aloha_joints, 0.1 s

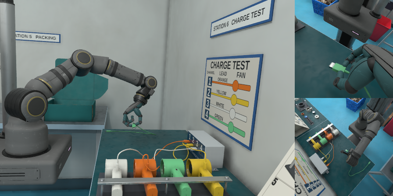R joints -52 50 -40 70 -164 -101 20, 436 145 93, 19 -40 -90, -98 -6 -19, 5, tips 15 26 90, 15 50 92, 6 37 53. Torso joints 445. Base. Camera 345 -799 356, 15 98 -14, 99 -14 5
[-0.900, 0.878, -0.694, 1.218, -2.854, -1.767, 0.351, 0.06, 0.015, 0.026, 0.090, 0.015, 0.050, 0.092, 0.006, 0.037, 0.053, 0.445, 0.000, 0.000, 0.000]

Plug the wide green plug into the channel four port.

[-1.023, 0.984, -0.958, 1.235, -2.855, -1.695, 0.017, 0.00, 0.016, 0.037, 0.085, 0.017, 0.040, 0.086, 0.006, 0.037, 0.053, 0.445, 0.000, 0.000, 0.000]
